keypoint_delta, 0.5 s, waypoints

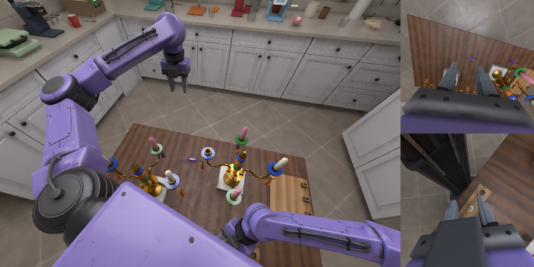R 71 654 -15, -48 82 -31, -54 0 84, 44. L -88 401 516, 0 100 0, 99 0 -17, 42. Base. Head 29 54. Camera 809, 0 81 58, 100 0 0

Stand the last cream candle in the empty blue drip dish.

R500575502502502503504502504 L500500500 B500500500 E499500
